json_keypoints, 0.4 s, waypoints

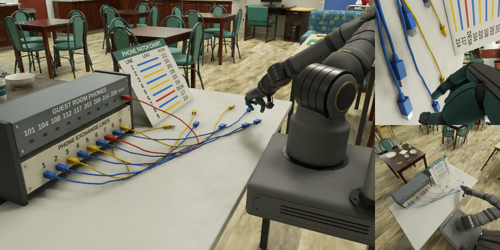R 282 -387 884, -12 -53 -84, 97 -23 1, 13, tips 13 21 104, 13 58 105, 5 37 62. Base. Camera 48 768 1312, 37 -84 -39, -91 -40 0
{"arm": {"points": [296.6, -323.2, 985.0, 266.2, -382.9, 884.0, 298.7, -390.6, 884.3], "thumb": [13.0, 21.3, 104.3], "index": [13.0, 57.9, 105.4], "middle": [5.5, 36.8, 62.1]}, "base": [0.0, 0.0, 0.000]}

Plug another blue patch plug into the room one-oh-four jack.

{"arm": {"points": [298.5, -336.0, 934.7, 268.7, -396.6, 834.2, 301.0, -403.6, 834.2], "thumb": [13.7, 21.6, 104.9], "index": [12.8, 57.9, 105.9], "middle": [5.4, 36.9, 62.1]}}
